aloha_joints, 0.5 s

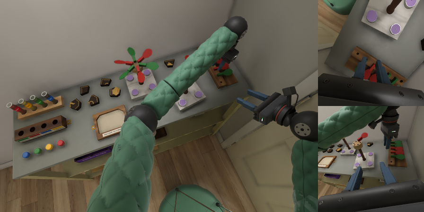R joints -14 6 -2 137 33 -66 154, 571 -140 1102, 72 51 -47, 58 -81 0, 47. L joints 45 4 -52 76 37 -108 -1, 801 -96 994, -7 8 -99, 78 63 0, 25. Torso joints 945. Base. Camera 280 160 1696, 41 4 -91, -2 -100 -5
[0.792, 0.072, -0.916, 1.324, 0.648, -1.886, -0.016, 0.23, -0.243, 0.099, -0.042, 2.394, 0.582, -1.158, 2.684, 0.42, 0.945, 0.000, 0.000, 0.000]

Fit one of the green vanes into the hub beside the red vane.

[0.876, -0.053, -1.097, 1.014, 0.627, -1.811, -0.370, 0.23, -0.244, 0.097, -0.044, 2.396, 0.579, -1.159, 2.684, 0.42, 0.945, 0.000, 0.000, 0.000]
